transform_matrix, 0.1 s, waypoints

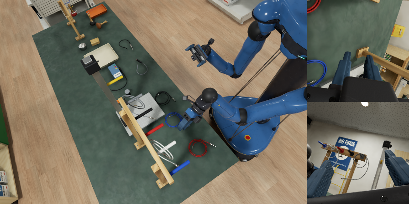R 463 -213 310, 63 52 59, 26 -85 47, 94. L 658 75 152, 72 21 -66, 65 11 75, 27. Camera 813 390 1091, -6 -48 -87, -93 34 -12
right matrix: -0.735 0.260 0.626 0.463 0.140 -0.845 0.516 -0.213 0.663 0.467 0.585 0.310; gripper: 0.094
left matrix: -0.235 0.654 0.719 0.658 0.970 0.115 0.212 0.075 0.056 0.748 -0.662 0.152; gripper: 0.027

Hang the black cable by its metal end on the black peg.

right matrix: -0.725 0.266 0.635 0.463 0.142 -0.845 0.515 -0.213 0.674 0.464 0.575 0.310
left matrix: -0.201 0.831 0.519 0.635 0.970 0.242 -0.011 -0.014 -0.135 0.501 -0.855 0.116
